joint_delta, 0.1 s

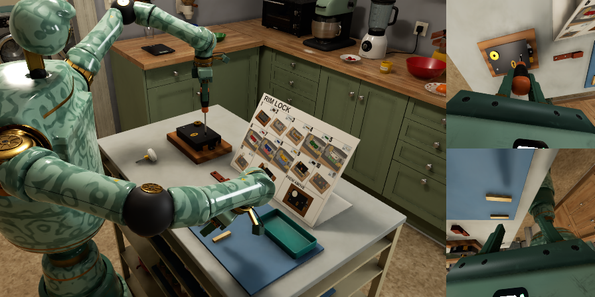R joints 91 30 -105 72 -83 99 -141, 461 -140 99, -47 34 -82, -58 -82 -1, 70. L joints -31 131 22 95 146 -82 48, 463 401 238, 0 -1 -100, 8 -100 0, 28. Torso joints 387. Base. Camera 421 -904 797, 7 85 -52, 100 -8 0

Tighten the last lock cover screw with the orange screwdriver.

R501501500502500500501500 L502505496500508501777472 T499 B500500500
